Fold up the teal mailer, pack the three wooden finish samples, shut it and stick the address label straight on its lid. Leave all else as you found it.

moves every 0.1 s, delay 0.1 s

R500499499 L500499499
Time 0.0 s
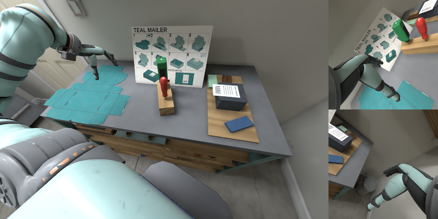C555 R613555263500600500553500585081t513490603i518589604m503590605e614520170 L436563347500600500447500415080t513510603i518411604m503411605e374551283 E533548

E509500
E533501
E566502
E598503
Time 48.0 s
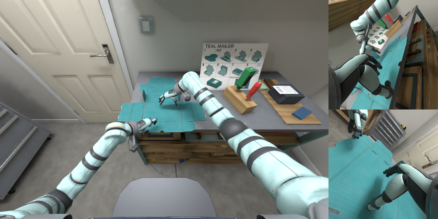C551 R506624362500600500401500515081t513489603i518589604m503589605e563590298 L482628324525593525434536434025t514487590i513434591m505463563e410618246 E500546

R500504499t500511502i500492501m500494501 L500504497
R500504498t500509501i500490501 L500506497
R500504498t500505500i500497500m500496500 L500506497
R500504499i500501499m500496500 L500505497
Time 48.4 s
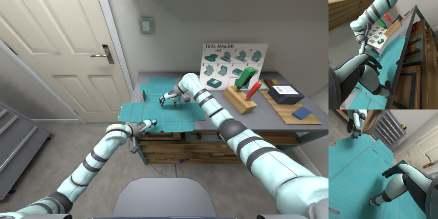C551 R505626362500600500401500515069t513499605i518579607m503583606e563590298 L482630323525593525434536434025t514487590i513434591m505463563e410619244 E500546

R500505499i500499499m500496500 L500505497
R500505499t500503501i500499500m500500499 L501505497
R501505499t500512501i500493501m500497500 L501505497
R501507499t500501500i500500499m500500499 L500505498
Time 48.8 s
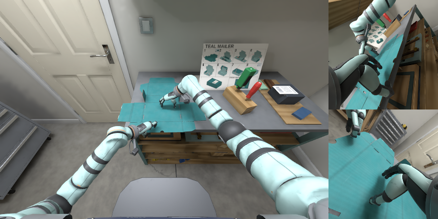C551 R505628362500600500401500515065t513502605i518579606m503580605e562591298 L482633322525593525434536434025t514487590i513434591m505463563e410619242 E500546

R500510498t500507500i500496500m500497500 L500505500
R500512498t500494499i500502499m500499500 L500506500
R501511499 L500505500
R502511499t500494500
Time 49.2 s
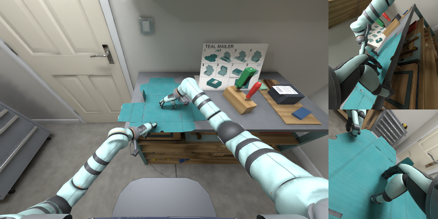C551 R505632363500600500401500515060t513505605i518577605m503578605e561592298 L482636323525593525434536434025t514487590i513434591m505463563e410620242 E500546

Rt500494500 L501501501
R503511499500499500500t500494500m500502501
Rt500493499
Rt500493499
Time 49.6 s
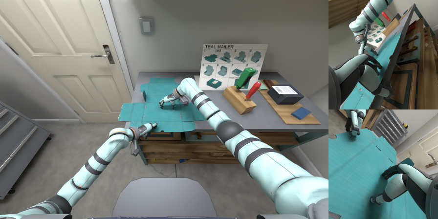C551 R505632364500600501401500515061t513503605i518578605m503576604e561592299 L482637323525593525434536434025t514487590i513434591m505463563e411620243 E500546

Rm501504501
R504510499499500500500t500492499
Rm501505502 L501498501
Rt500491500i500500501 L502498501
Rt500492500m500505502 L502498501
Rt500493499i500499500
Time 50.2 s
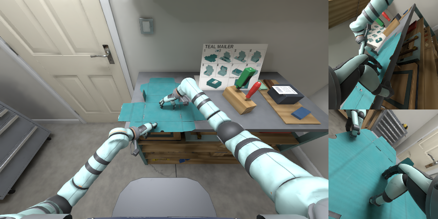C551 R505632364500600501401500515065t513500605i518579606m504577605e561592298 L483637323525593525434536434025t514487590i513434591m505463563e411620243 E500546

Rt500498499i500499500m500503501
R502510499t500516501i500491501m500496501
R502511499t501530500i499483500m500491500 L500499505
R502513499t501535499i499479500m500489500 L500500512
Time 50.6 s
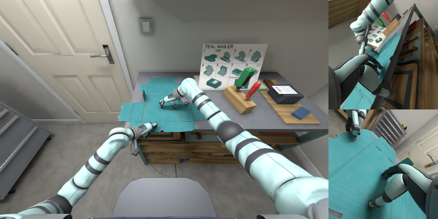C551 R505632364499600501401499515070t513496604i518579605m504578604e561592298 L483636324525593526434536434025t514487590i513434591m505463563e411620243 E500546

R502514499t501531499i499482500m500491500 L500496513499499501500
Rt501523499i500487500m500499500 L500489508498498501500
Rt501514499i500492500m500504500 L500482506497498502500
Rt501509500i501495500m500505501 L500479509497498503500
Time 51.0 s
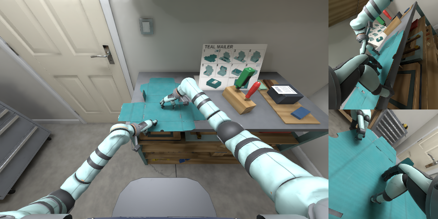C551 R505632364500600501401500515054t512505605i517575606m504569605e561592299 L482635328524594525435535433026t514487591i513434591m505463563e411619248 E500546

Rt501505500i501497500m500505501 L500478513496497504500
Rt501503500i501499500 L500478518495497504500t498498499
Rt501502500i501500500m500505500 L500480523496498504500
Rt501500500i500501500 L500484526497498503500e508492529
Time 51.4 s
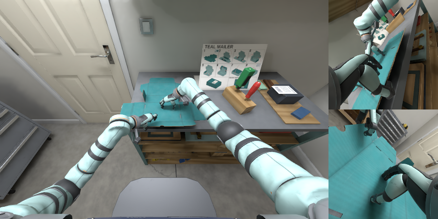C551 R505632364500600501401500515056t512504605i517575605m504572605e561592299 L482626332519596520436528428027t515488591i513434591m505463563e413618257 E500546

L500488528t497497499
Rt501499500i501502500 L500493528
Rm500503501 L500499528t497497499
Rt501499500 L500504527
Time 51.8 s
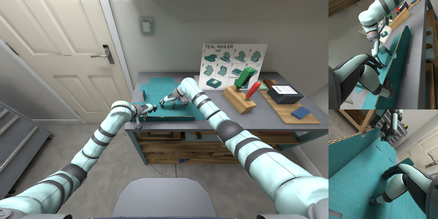C551 R505632364500600501401500515058t512504605i517574605m504575605e561592299 L482621342516597518437524426026t515487590i513434591m505463563e416614268 E500546

L500508524t497498499
Rt501498500i501503500 L500510520
L500511516
L500511512
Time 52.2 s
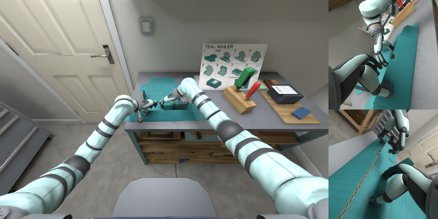C551 R505632364500600501401500515058t512503604i517574605m504575605e561592299 L482624351516597518437524426025t513486590i513434591m505463563e418611274 E500546

L500509508t498499500
L500506506
hold
hold
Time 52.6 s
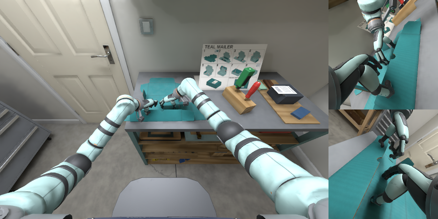C550 R505632364500600501401500515058t511504604i517575605m503575605e561592300 L481625355516597518437524426025t515486590i513434591m505463563e419611275 E500546

Lt496499500
hold
hold
Lt495500500
hold
hold
hold
hold
Lt496499501
hold
hold
hold
hold
hold
hold
hold
hold
hold
hold
hold
Lt495499501
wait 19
Lt496498501
hold
hold
hold
hold
hold
hold
L500497493t493503502i499496500
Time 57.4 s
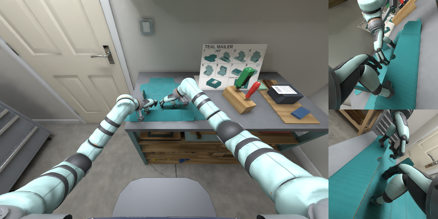C550 R505632364500600501401500515058t511504604i517575605m503575605e561592300 L481625355516597518437524426025t515487590i513434591m505463563e419611275 E500546

L500488482t492508507i499491506
L499486475t494510506
L496488472t497510505e492507483
L488491473499501500500t499507502
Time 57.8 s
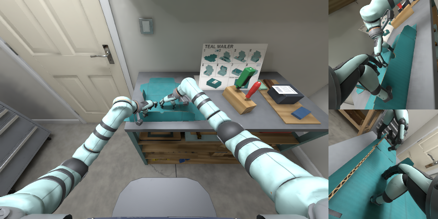C551 R505632364500600501401500515059t513503604i518575605m504575605e561592299 L481621345516597519437524426038t507495597i512426597m505463563e416612271 E500546

L480492477498503499500t504502500
L469491481496506499500t505498499
L460489483493509498500
L456491482492511497500t502498499e459481485
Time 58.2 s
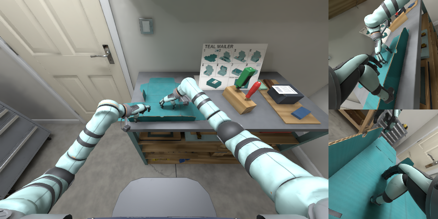C551 R505632364500600501401500515059t512503604i518575605m504575605e561592299 L470616335518597514433523430041t511498597i512425597m505463563e407612264 E500546

L457494481491510496500t501499499e464483480
L462501477491509494500
L469506476492507493500
L482505485495504495500
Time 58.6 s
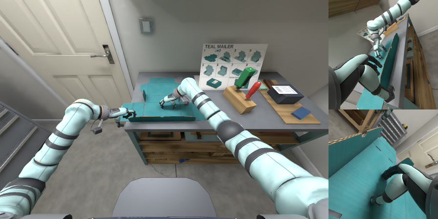C551 R505632364500600501401500515059t512503604i518574605m504575605e561592299 L453615325526596500425521437039t512496596i512425597m505463563e391604255 E500546

hold
hold
L501500501
hold
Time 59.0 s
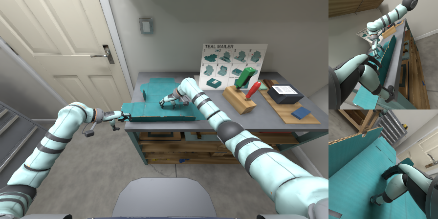C551 R505632364500600501401500515059t512503604i518574605m504575605e561592299 L450616322529596497424521438039t512496596i512425597m505463563e388603250 E500546

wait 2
L500501502
hold
L501500501
hold
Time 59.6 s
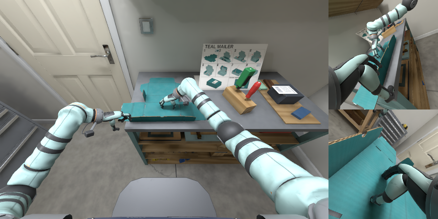C551 R505632364500600501401500515059t512503604i518574605m504575605e561592299 L450617322529596497424521438039t512496596i512425597m505463563e388603250 E500546

hold
R502504497 L500503504
R503495493499499499500t500497500i500504500m499504500 L499507505
R502491481499496500500t500497500i500503500m500504500 L499508504
R501491469500494500500t500497500i500503500m500503500 L500508500501500500500
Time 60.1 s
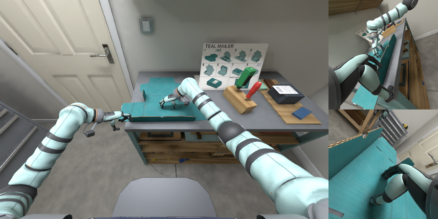C551 R505631361500600500401500514063t513502604i518577605m503577605e563593297 L450618323529596496424521438039t512496596i512425597m505463563e389604249 E500546

R501494462500493500500 L501509498
R502496463500493500500i500501500 L501509499501500499500
R501501473499494500500 L501508500
R501507484499496500500 L501507501
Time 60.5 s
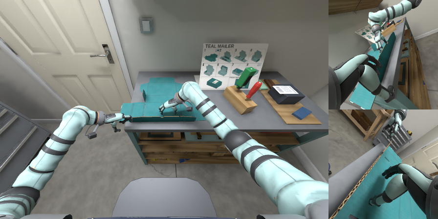C551 R506629347500600501400500505068t512499604i518580605m503580605e570599291 L450623323530595498424522438039t512496596i512425597m505463563e390606247 E500546

R500511492 L500505501
R500511496 L500502500
R501508497
R502507498 L501500499
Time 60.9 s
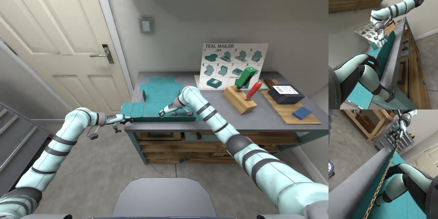C551 R505632343500600501400500502068t512499604i518580605m503579604e571602288 L449625324530595497424522438039t512496596i512425597m505463563e391607247 E500546

Rm501501501
hold
Rt502501501m502501502
hold
Rt502501500 L501498499
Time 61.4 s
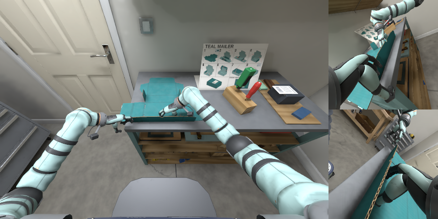C551 R506632344500600501400500502068t512499605i518580605m503579604e571602289 L450626324530595498424522438039t512496596i512425597m505463563e392607247 E500546

Rm502502502 L501498498
hold
Rm502502502
hold
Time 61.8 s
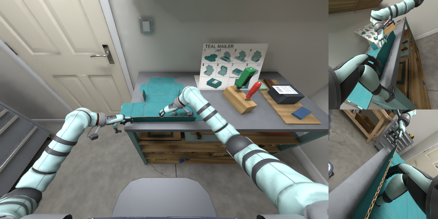C551 R506632344499600501400499502068t512499604i518580605m503579605e571602288 L450625324530595498424522438039t512496596i512425597m505463563e391607247 E500546

hold
Rm502502502 L501499512500496500500e508504508
Rt502501501 L503500524500492500500
L507500527501486501500
L512499525502481503500
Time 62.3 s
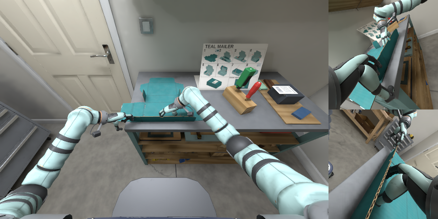C551 R506632344499600501400499502068t512499604i518580605m503579605e571602288 L450626329530595499428522434039t512496596i512426597m505463563e394608250 E500546

Rt502501500 L518499519502479504500e523514508
L524498514501478504500t500497497i500502497e529516507
Rm502503501 L526498510500479504500t501492494i501507494e532515508
L526497506499481504500t501488495i501510495
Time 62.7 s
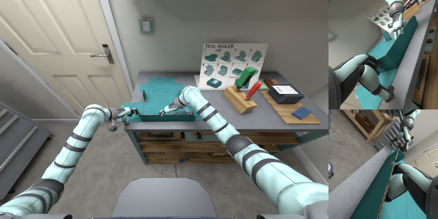C551 R506632344499600501400499502068t512499605i518580605m503579605e571602288 L457626338525597509450520416037t512495596i512428596m505463563e403613254 E500546

L524498502499485504500t501489497i501509497
Rt503501500 L521499500499489504500t501495499
L520499499498490503500i501505500
L519499498498491502500t500499500
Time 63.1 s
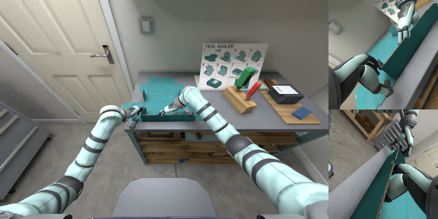C551 R506632344499600501400499502068t513499604i518580605m503580605e571602288 L467626340516598512471516406019t514483591i514439591m505463563e419619258 E500546

L515499498498494502500
Rm502503502 L512499498498496502500t500497500i500501500
L510499499498497502500t500498499i500503499
L508499499498497501500t500492498i501508497m500500498
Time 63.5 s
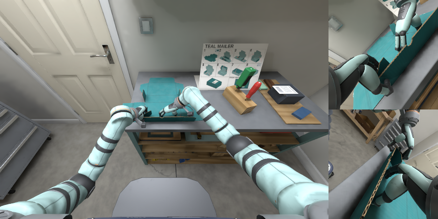C551 R506632344499600501400499502068t513499604i518580605m504580605e571602288 L473626339512599510480512403017t514482591i514442591m505463562e426620260 E500546

L508499499498497501500t501487495i502513494m500500497e507500505
R500508498499499498500 L508499499498497501500t501498500i500497501m500500501e503498507
L506499500498498501500t501501501i499493503m500500502e500497508
Rt502500501 L504500500t501503502e498497507
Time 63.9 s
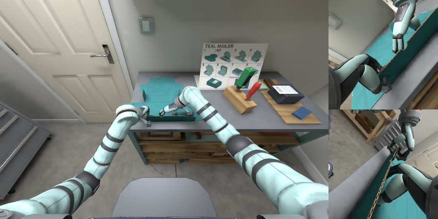C551 R505632344498600501400498501068t513499604i518580605m504579605e571602288 L476625339511599508484510402007t514476589i516450588m505463561e428620261 E500546

L502500500499500501500e499498504
L501499500t501501501e501499503
Rm502504501 L501499500499500500500m500501501e501499502
L502499500t500503500i499497500
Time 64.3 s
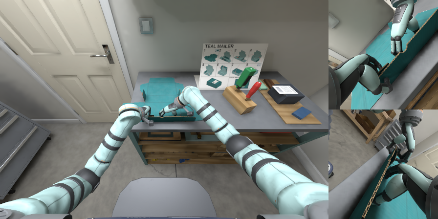C551 R505632344499600501400499501068t513499605i518580605m504579606e571602288 L477626339510599506484508402014t514480591i515443591m505463563e427619263 E500546

L501499501t499509500i499492500
L500498503502500500500t498509500
Rm502505501 L500498504t498506499
Rt501500499 L500497504502500499500t499500499m500500499
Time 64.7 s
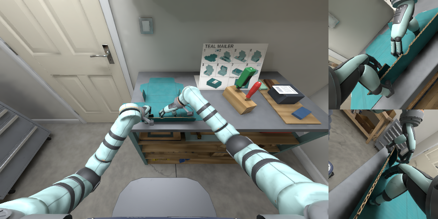C551 R505632344499600501400499501068t513499605i518580605m504579605e570602289 L478625340510599507484508402025t514487591i514436591m505464563e427618264 E500546

L500496504503500499500
L499493504503500500500
L499484503504502499500t501498499
L499475502506504499500t501498499
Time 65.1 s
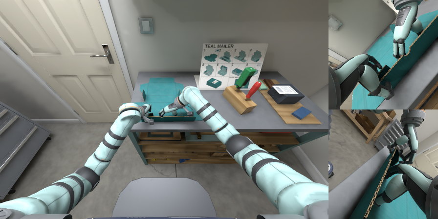C551 R505632344499600501400499501068t513499604i518580605m504580605e570602288 L478624342510599510484512402026t513488591i513435591m505464563e427618265 E500546

R501507498 L497471502506506499500
R501506498 L492472504505509499500
R500502498m502504501 L478479507502517501500
R500498498 L465486510499526503500t499500501
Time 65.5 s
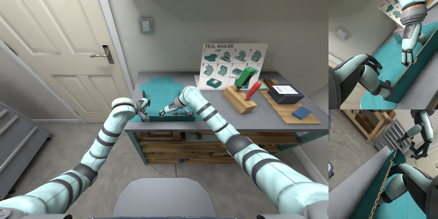C551 R505632344499600501400499501068t513500604i518580605m504580605e571602288 L476613343513598518475520405024t514486590i513435591m505464563e423616268 E500546

R499494500t500499500 L456492513497532503500
R498490503500501499500t499500500m501501500 L452497514497535503500
R499490509500503499500m499497499 L452506514499535502500e473476508
R499493516500505500500m498496499 L454516514501534501500e487484508
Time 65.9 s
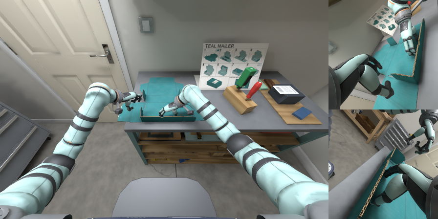C551 R506630344500600500400500502070t514499604i518580605m505584606e571601289 L459610348514599508435515425024t513486591i513435591m505464562e404604272 E500546

R499497522500507500500 L456526514503533500500e496487513
R499499525500507500500 L459532514503532500500e503487517
R499503520500506500500 L469529510503524500500e508489519
R499508513501504500500 L481525506502515500500
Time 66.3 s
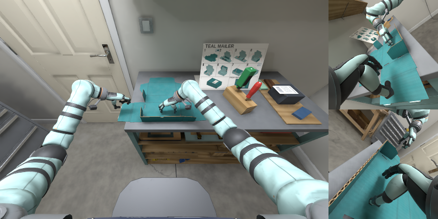C551 R505629354500600499401500512068t513499604i518580605m503580605e566596294 L438622355517598503406518471024t513486591i513435591m505464562e402597279 E500546

R501511505501502500500 L491521502501508501500
R502512500 L498516499
R502510498 L501509498
hold
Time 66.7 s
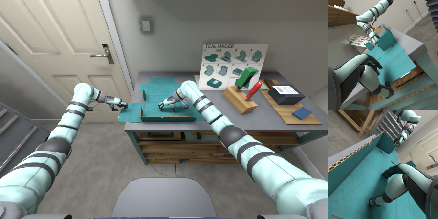C551 R504632357499600500401499515068t513499604i518580605m504580604e564596294 L434630356518598503403518481024t513486591i513435591m505464562e404596281 E500546

hold
Rt501500501m501500502
hold
hold
